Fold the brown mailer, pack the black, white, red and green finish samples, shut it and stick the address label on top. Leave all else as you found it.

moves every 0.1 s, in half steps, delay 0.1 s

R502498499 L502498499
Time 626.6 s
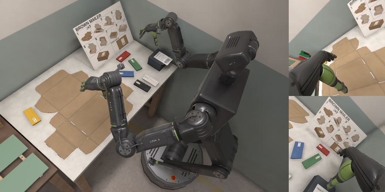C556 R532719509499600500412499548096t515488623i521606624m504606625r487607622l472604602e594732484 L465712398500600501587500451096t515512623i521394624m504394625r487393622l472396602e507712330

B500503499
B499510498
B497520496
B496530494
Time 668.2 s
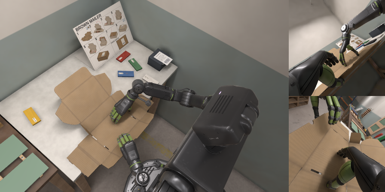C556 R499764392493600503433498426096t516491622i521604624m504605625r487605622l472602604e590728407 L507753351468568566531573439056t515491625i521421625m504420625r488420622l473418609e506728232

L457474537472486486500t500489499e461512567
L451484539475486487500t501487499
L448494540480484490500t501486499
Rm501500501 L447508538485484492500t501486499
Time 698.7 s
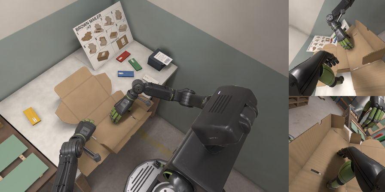C556 R499764391493600502433497426096t516490623i521604624m504604625r487605622l472602604e590728407 L460734351482595526455515412046t515484624i521423626m504422625r488422622l473420610e462674245

L511528515485534505500
L507544508489522504500
L501558502
L499568498
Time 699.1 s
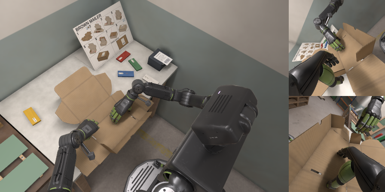C556 R499764391493600502433497426096t516490623i521604624m504604625r487605622l472602604e590728407 L462743353484597520438506422046t515484624i521423626m504422625r488422622l473420610e460677254

L499568496e504530507
L499566498e504526507
L499564498e506530511
L499552498e505526509
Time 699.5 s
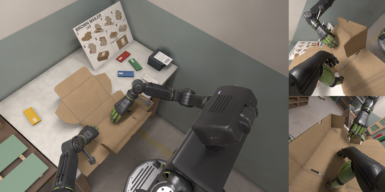C556 R499764391493600502433497426096t516490623i521604624m504604625r487605622l472602604e590728407 L461758353484597521438506422046t515484624i521423626m504422625r488422622l473420610e461684256

L499534498
L501526497
Rm499498501 L501528496
L499530498
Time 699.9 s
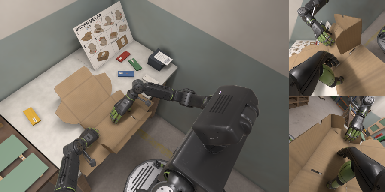C556 R499764391493600502433497426096t515491623i521604624m504605625r487605622l472602604e590728407 L461763352483596521439506421046t514484624i521423626m504422625r488422622l473420610e462688257

hold
L497528499t502500501
hold
Lt503500501
Rm501497501
Lt503500502
Rm502497501 Li499499500
Lt504500502
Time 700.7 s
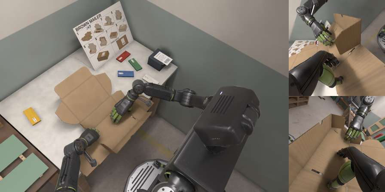C556 R499764391493600503433497426096t514491623i521604624m503605625r487605622l472602604e590728407 L461764352482596520439505421046t514483624i521423626m504422625r488422622l473420610e461688258

Rm502497502
hold
Li501501500
Rm502497501 Lt503501500
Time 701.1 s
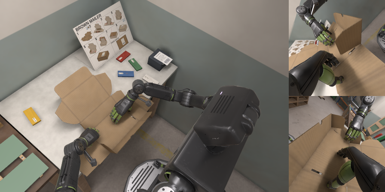C556 R499764391493600503433497426096t515491623i521604624m504605625r487605622l472602604e590728407 L461763352482596520439504421046t515483625i520422626m504422625r488422622l473420610e461687258

hold
hold
Lt503501501
Rm502496501
Lt503501501
hold
hold
hold
hold
Lt504502501
hold
hold
hold
hold
Rm501495501
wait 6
Rm502495501
hold
hold
hold
hold
hold
Rm502494501
hold
hold
Lt504503502
hold
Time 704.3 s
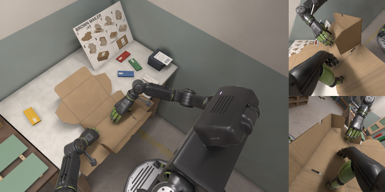C556 R499764391493600503433497426096t515491623i521604624m504605625r487605622l472602604e590728407 L461763352481596520439504421046t515483624i521423626m504422625r488422622l473420610e461687258

hold
hold
hold
Rm502494502 Lt503503500
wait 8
Rm502493501
hold
hold
Lt503502500
hold
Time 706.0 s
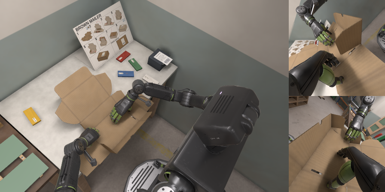C556 R499764391493600503433497426096t515491623i521604624m504605625r487605622l472602604e590728407 L461763352481596520439504421046t515484624i521423626m504422625r488422622l473420610e461687258

hold
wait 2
Lt504502502i499499500
hold
Lt504501502
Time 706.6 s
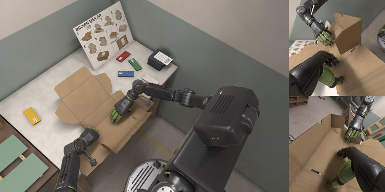C556 R499764391493600503433497426096t515490623i521604624m504604625r487605622l472602604e590728407 L461764352482596520439505421046t515484624i521423625m504422625r488422622l473420610e461687258

hold
Li501500500
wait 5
Rm501493502
hold
Lt504502501
hold
hold
hold
Rm502494501 Lt503502500
hold
hold
hold
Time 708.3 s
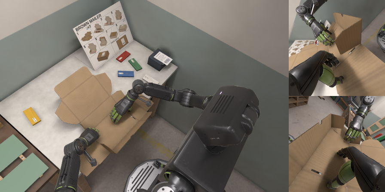C556 R499764391493600503433497426096t515490623i521604624m504604625r487605622l472602604e590728407 L461764352482596520439504421046t515484624i521423625m504422625r488422622l473420610e461687258

Lt504502501
hold
Rt503504502i500499501m501493501l500499501 Li499500500
R507504502t501513503i500485501m500487500r500489500l501490505
R507474502t500512502
R499450504498510494500t500513501m500488500r500490499l500491504 Lt504501502
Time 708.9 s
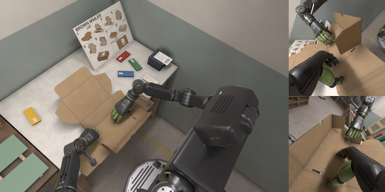C556 R500764391495600503433498426083t516497625i521594626m504596625r488598622l472596607e590728407 L461764353482596520439504421047t515484624i520423625m504422625r488422622l473420610e461687258

R494444506495524491500i500501500m500499500r500494500l500498501 Li501500500
R490456514494532487500t501520499i499493500m500495499r500494500l500499500
R487468525493534485500t500501500i500498500m500499500 Lt503500501
R482474537494536487500t500511499i500490500m500494500
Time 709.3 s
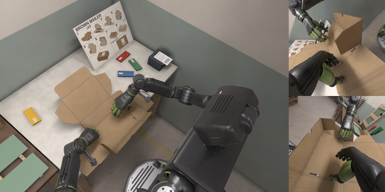C556 R500753393502600499420501439059t516514625i521586626m504589625r488589622l473590609e588726409 L461763353481596519439504421046t516484625i521423625m504422625r488422622l473420610e461687258

R480478542494536487500t499492500i500502500m500499501
R480480544493536485500 Lt502501501
R480480544494536487500m500501500e476490503
R482480543494534487500
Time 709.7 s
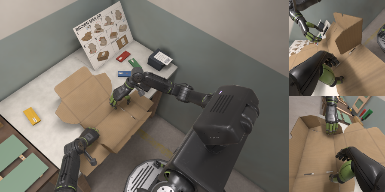C556 R496748402511599492407507463063t515508625i521587626m504587626r488588622l473590609e583723411 L461763353481596519439504421046t516484625i521423625m504422625r488422622l473420610e461687258

R482482543494534487500
R481480546494536487500
R482480543494536487500
R484484543496534487500
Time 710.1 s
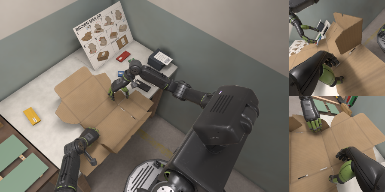C556 R493743411517597483402515489065t515507625i521587626m504587625r488588622l473590609e578720413 L461763353481596519439504421047t515484625i521423625m504422625r488422622l473420610e461687258

R488490542493534485500 Lt502500500
R494496542494536487500
R500500540496534487500
R505506536496534487500
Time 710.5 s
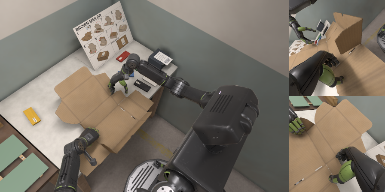C556 R492741420521594474404525514065t515507625i521587626m504587625r488588622l473590609e574716414 L461763353482596519439504421046t516484624i521423625m504422625r488422622l473420610e461687258

R511514534494536487500
R517520532494536487500 Lt501500501
R520526531493534485500 Li499500500
R524530528493534485500
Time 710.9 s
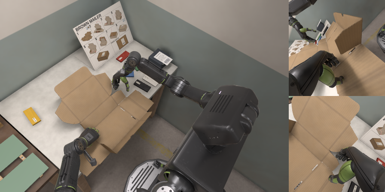C556 R495744427522590463414536537065t515507625i521587626m504587625r488588622l473590609e574715415 L461763353482596519439504421046t515484624i521423625m504422625r488422622l473420610e461687258

R526532529494536487500
R528532529494536487500
R526532528496534487500 Lt502499501
R508528512493524485500 Li501500500
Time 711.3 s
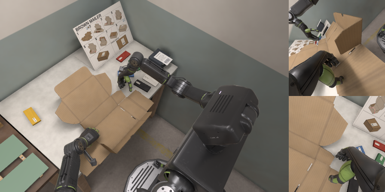C556 R501751433519586453431546556065t515507625i521587626m504587625r488588622l473590609e577717415 L461764353482596519439504421047t515484624i520423625m504422625r488422622l473420610e461687258

R477522488491510484500 Lt502499502
R457516472489502485500
R454514468489500487500
R480502477489496497500
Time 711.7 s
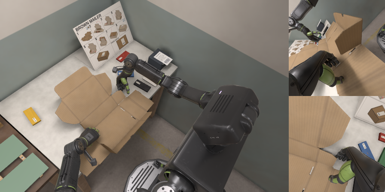C556 R497755430524580445442557557065t515507625i521587626m504587625r488588622l473590609e570715413 L461763353482596519439504421046t515484625i521423625m504422625r488422622l473420610e461687258

R518482490487492512500
R541472491491496524500 Lt501500500
R541468478500504525500
R531470459508510518500
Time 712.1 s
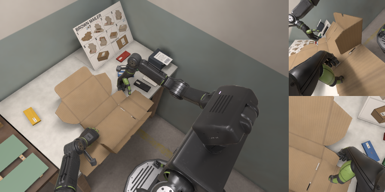C556 R501751426518578440434554552066t515507625i521588626m504587625r488588622l473590609e574717413 L461763353481596519439504421046t515483625i521423625m504422625r488422622l473420610e461687258

R518474446515514514500
R505480437519516513500i501498500 Lt501499501
R496484434520516510500
R486490435521514506500i501497500 Li499500500
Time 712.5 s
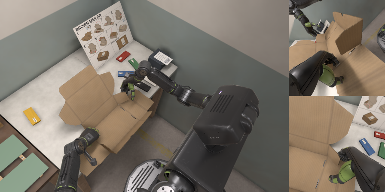C556 R505746415502586450435539565066t515507625i521588626m504587625r488588622l473590609e587726409 L461763353482596519439504421046t515484624i521423625m504422625r488422622l473420610e461687258

R478498438522512503500
R471508442522510503500
R464516446520510502500
R460524454519512500500 Li501500500
